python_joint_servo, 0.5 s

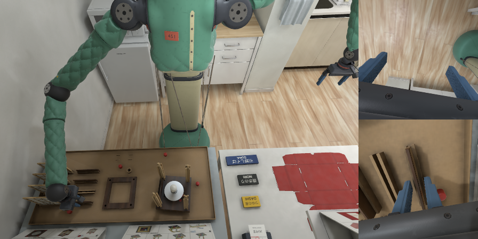R joints 33 52 -49 76 61 -74 103, 755 -560 47, 0 0 -100, 100 4 0, 24. L joints 26 127 -91 114 116 -28 -29, 150 848 316, 0 0 -100, 0 -100 0, 110. Torso joints 944. Base. Camera 983 25 1146, -57 -4 -82, -2 100 -3
right.servo_j([0.573, 0.913, -0.856, 1.319, 1.071, -1.290, 1.792])
right.gripper.move(0.024)
left.servo_j([0.451, 2.213, -1.584, 1.985, 2.016, -0.490, -0.505])
left.gripper.move(0.110)
torso.move(0.944)
base.move(0.000, 0.000, 0.000)

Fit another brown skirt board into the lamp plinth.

right.servo_j([0.572, 0.913, -0.855, 1.319, 1.073, -1.289, 1.790])
right.gripper.move(0.000)
